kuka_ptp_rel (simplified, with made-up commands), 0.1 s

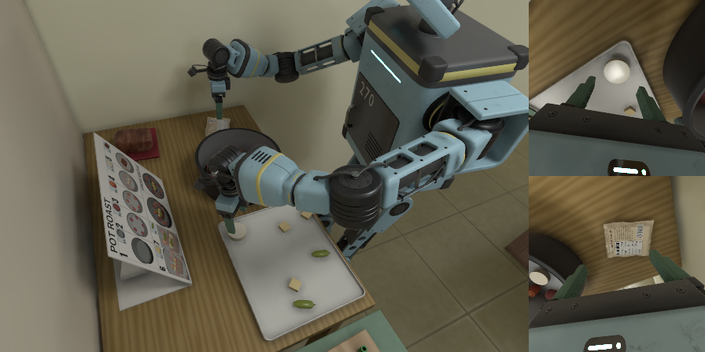R joints 55 28 -29 82 44 -115 23, 518 -300 130, 0 0 -100, 0 -100 0, 110. L joints 90 24 -102 72 91 -83 17, 508 179 78, -12 8 -99, -51 -86 0, 73. Torso joints 520. Base. Camera 591 693 808, -19 -66 -72, -98 19 8

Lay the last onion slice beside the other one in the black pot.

L: PTP_REL {A1 -0.12, A2 0.04, A3 -0.02, A4 0.00, A5 -0.09, A6 0.10, A7 -0.02}
